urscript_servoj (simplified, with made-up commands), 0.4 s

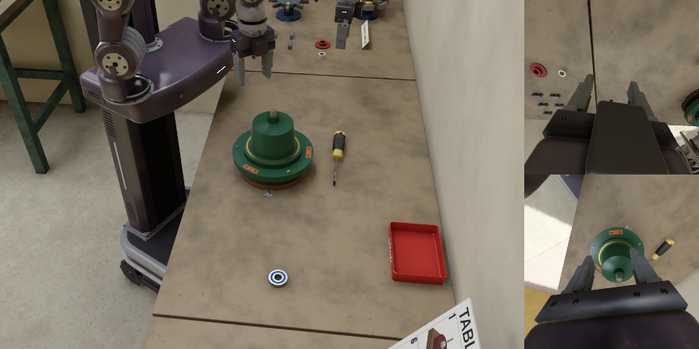R joints -33 6 7 115 0 52 58, 327 -12 237, 0 0 -100, 42 91 0, 64. L joints 35 12 22 103 -1 43 -14, 355 399 167, -1 0 -100, 36 -93 -1, 64. Torso joints 674. Base. Camera 1015 -925 944, -44 60 -67, 81 58 -1
right: servoj([-0.5836, 0.0991, 0.1306, 2.0108, 0.0022, 0.9000, 1.0104])
right: rq_move(81)
left: servoj([0.6141, 0.2109, 0.3847, 1.7908, -0.0101, 0.7589, -0.2393])
left: rq_move(81)
set_torso([0.674])
set_base([0.000, 0.000, 0.0000])

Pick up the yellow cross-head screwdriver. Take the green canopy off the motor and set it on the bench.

right: servoj([-0.4515, 0.0722, 0.1502, 2.0477, 0.0059, 0.8776, 1.3654])
left: servoj([0.3595, 0.2365, 0.4101, 1.7899, 0.0052, 0.7097, 0.4377])
